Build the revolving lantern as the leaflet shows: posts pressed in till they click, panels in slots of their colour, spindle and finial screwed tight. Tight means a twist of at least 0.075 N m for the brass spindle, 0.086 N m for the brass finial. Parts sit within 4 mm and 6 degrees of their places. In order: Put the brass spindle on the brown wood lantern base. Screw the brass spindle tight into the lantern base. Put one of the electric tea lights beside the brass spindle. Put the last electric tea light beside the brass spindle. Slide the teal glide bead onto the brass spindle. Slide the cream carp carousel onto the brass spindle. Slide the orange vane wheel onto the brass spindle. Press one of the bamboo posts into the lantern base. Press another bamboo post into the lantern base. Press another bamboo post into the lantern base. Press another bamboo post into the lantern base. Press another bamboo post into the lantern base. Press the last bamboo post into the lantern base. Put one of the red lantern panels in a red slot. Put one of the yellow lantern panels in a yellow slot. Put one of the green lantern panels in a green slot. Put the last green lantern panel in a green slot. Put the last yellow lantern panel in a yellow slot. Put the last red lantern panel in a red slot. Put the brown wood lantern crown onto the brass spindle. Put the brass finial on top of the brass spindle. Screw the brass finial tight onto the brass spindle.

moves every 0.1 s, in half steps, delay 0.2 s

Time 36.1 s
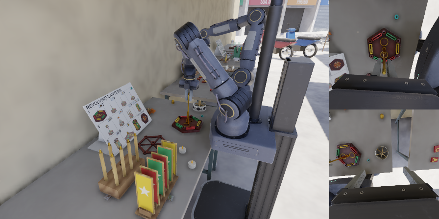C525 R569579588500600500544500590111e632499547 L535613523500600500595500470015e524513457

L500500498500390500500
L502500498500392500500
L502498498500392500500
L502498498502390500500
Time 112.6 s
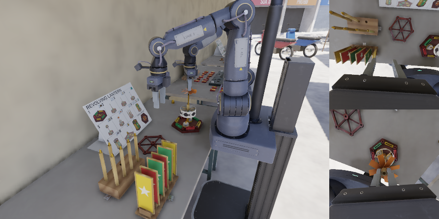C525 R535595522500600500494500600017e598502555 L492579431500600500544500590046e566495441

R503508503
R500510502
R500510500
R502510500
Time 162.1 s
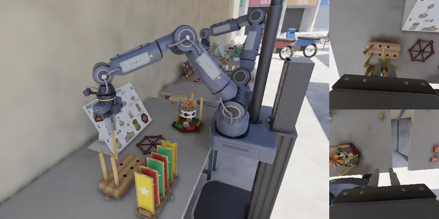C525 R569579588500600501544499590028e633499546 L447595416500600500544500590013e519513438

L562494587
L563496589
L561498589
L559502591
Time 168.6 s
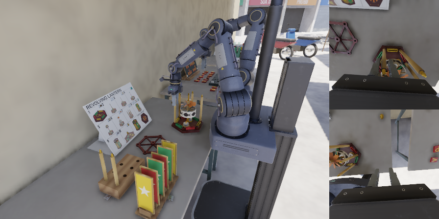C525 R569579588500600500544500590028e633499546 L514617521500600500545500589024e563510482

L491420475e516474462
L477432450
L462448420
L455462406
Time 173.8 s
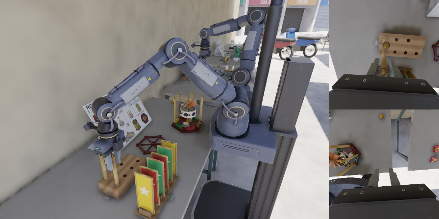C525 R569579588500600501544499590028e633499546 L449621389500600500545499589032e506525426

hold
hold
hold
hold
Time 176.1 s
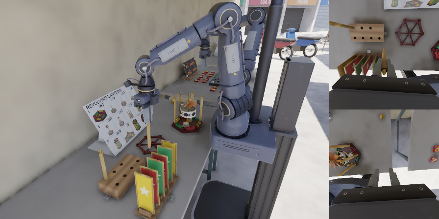C525 R569579588500600500544499590028e632499547 L484594428499600500551500586013e553497423

L567508580502504500500
L567508580502504500500
L567508582502506500500
L567508580
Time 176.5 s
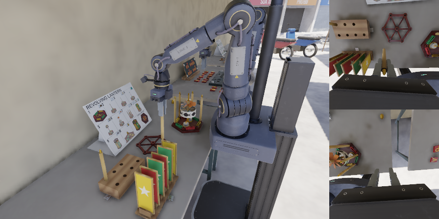C525 R569579588500600500544499590028e632499547 L498596446500600500554500584013e558497414

L567508580500504498500
L567510580500504498500e513490548
L567512580502504500500e519490557
L565514582502506500500e520490563
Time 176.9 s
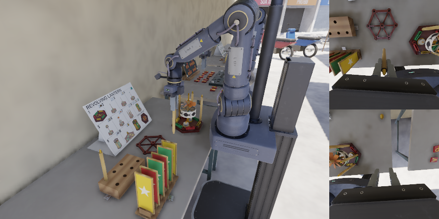C525 R569579588500600501544499590028e632499546 L512598463500600499557501582013e560496420

L565518580502506500500e519494568
L565522580502506500500e522496573
L564524578502506500500e525500574
L562528578502506500500
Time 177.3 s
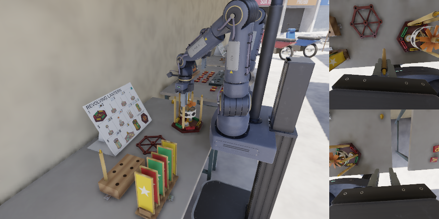C525 R569579588500600501544499590028e632499546 L525601478500600499560501580013e564495431

L562530577502508500500
L559530571502508498500
L553528564502506498500
L537526547502504500500
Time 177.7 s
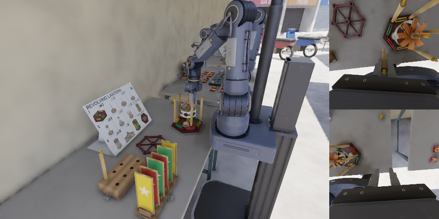C525 R569579588500600501544499590028e632499546 L540608497499600499564501577013e571496451

L521524528
L508514508
L502504502
hold
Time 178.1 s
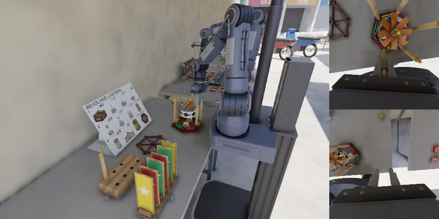C525 R569579588500600500544500590028e632499546 L547614506499600499566501575013e573498459

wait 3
L499500496
L499500494
hold
hold
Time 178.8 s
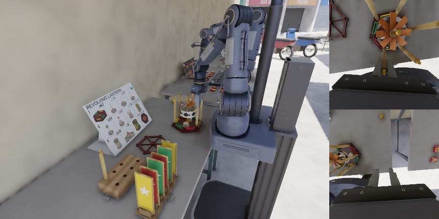C525 R569579588500600500544500590028e632499546 L547614506500600500566500575013e573498459

hold
L502502498
L503506495
L503508493
L501508496
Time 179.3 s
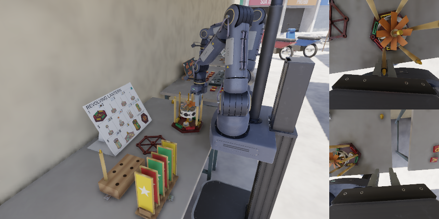C525 R569579588500600500544500590028e632499546 L547614506500600500566501575013e573498459

L502510498
L502510498
L502498498
hold
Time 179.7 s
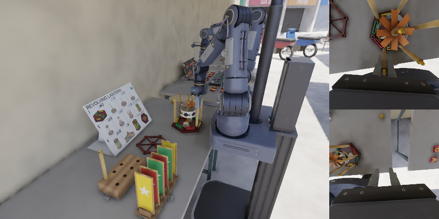C525 R569579588500600500544500590028e632499546 L547616505499600500566501575013e573498460

hold
hold
hold
hold
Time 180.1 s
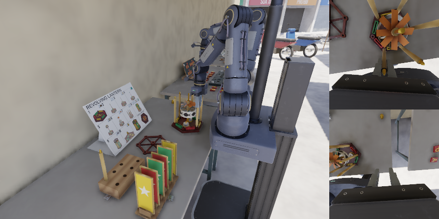C525 R569579588500600500544500590028e632499546 L547616505500600500566500575013e572498460

hold
L503496495
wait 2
L502502498
L502506498
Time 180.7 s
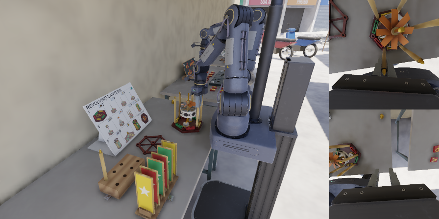C525 R569579588500600500544500590028e632499546 L548615505500600500566500575013e573498459

L502508498
L500510498
L499510496
L501508496
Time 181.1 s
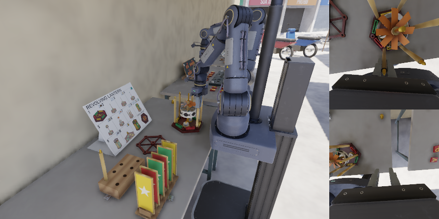C525 R569579588500600500544500590028e632499546 L548617505500600500566501575013e572499461

hold
L502500498
hold
hold
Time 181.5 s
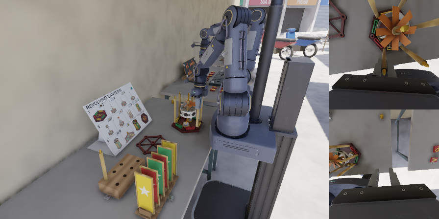C525 R569579588500600500544500590028e632499546 L548618505500600500566500575013e572499462

L500502498
L500510498
L502514498
L502520498
L502522498
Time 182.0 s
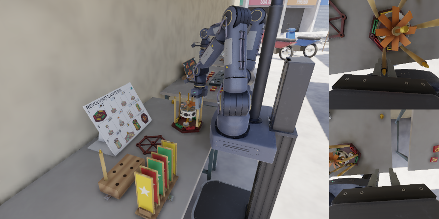C525 R569579588500600500544500590028e632499546 L548619505500600500566500575013e572499462

hold
L503512497
L503500497
L503494495
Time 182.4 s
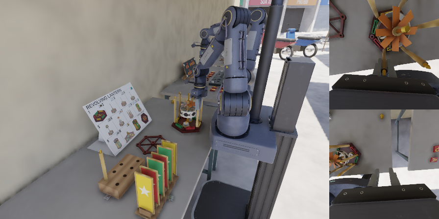C525 R569579588500600500544500590028e632499547 L547619505499600500566500575013e572499463

hold
hold
hold
L502498498
hold
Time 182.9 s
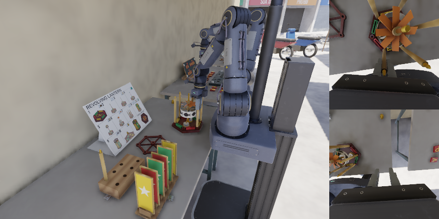C525 R569579588500600500544500590028e632499546 L548619505500600500566500575013e572499462

hold
L502498498
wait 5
L502498498500500500511
hold
hold
hold
hold
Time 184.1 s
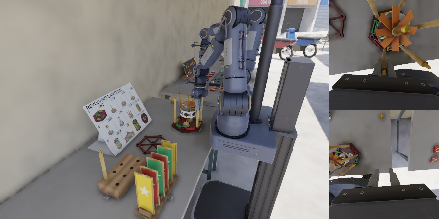C525 R569579588500600500544500590028e632499546 L548619505500600500566500575023e572499462

hold
L500474498500500500508
L500446498
L497424495
L491416486
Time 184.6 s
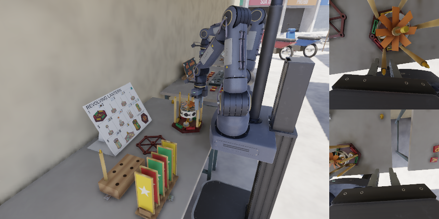C525 R569579588500600500544500590028e632499546 L548615505500600500566500575032e573498457

L467430462
L444452439
L432468425
L427474420
